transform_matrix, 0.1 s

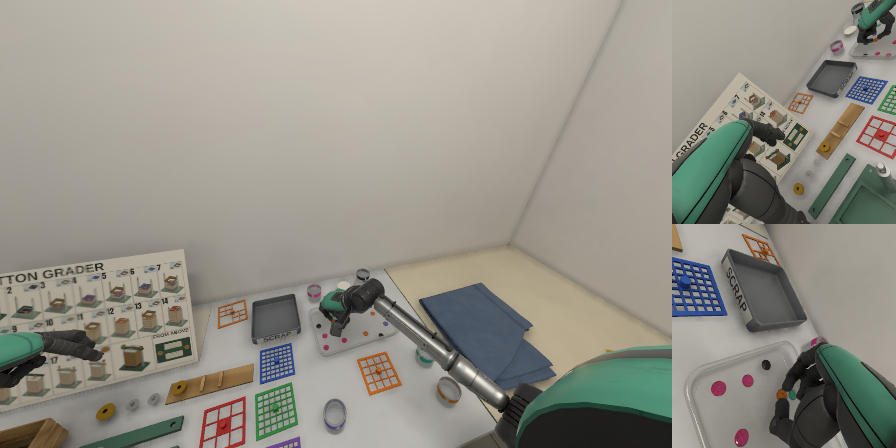R 518 -215 28, 7 -12 -99, 87 49 0, 2, tips 18 34 106, 18 58 108, 7 44 67, -10 41 60, -21 40 54. L 403 269 251, 1 0 -100, -87 49 -1, 96, tips 15 12 123, 24 -105 124, 6 -106 125, -10 -40 66, -22 -39 60. Base. Camera 105 -35 617, 80 -35 -48, -39 -92 2
right matrix: -0.484 0.872 0.070 0.518 0.865 0.489 -0.116 -0.215 -0.136 0.005 -0.991 0.028; gripper: 0.002; thumb: 0.018 0.034 0.106; index: 0.018 0.058 0.108; middle: 0.007 0.044 0.067; ring: -0.010 0.041 0.060; little: -0.021 0.040 0.054
left matrix: -0.486 -0.874 0.009 0.403 -0.874 0.486 0.003 0.269 -0.007 -0.006 -1.000 0.251; gripper: 0.096; thumb: 0.015 0.012 0.123; index: 0.024 -0.105 0.124; middle: 0.006 -0.106 0.125; ring: -0.010 -0.040 0.066; little: -0.022 -0.039 0.060
base: 0.000 0.000 0.000

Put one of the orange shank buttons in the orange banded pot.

right matrix: -0.484 0.872 0.069 0.518 0.865 0.489 -0.115 -0.215 -0.134 0.004 -0.991 0.029; gripper: 0.000; thumb: 0.018 0.035 0.105; index: 0.018 0.055 0.107; little: -0.021 0.040 0.055
left matrix: -0.486 -0.874 0.008 0.403 -0.874 0.486 0.003 0.269 -0.007 -0.006 -1.000 0.251; index: 0.023 -0.106 0.124; little: -0.021 -0.039 0.060
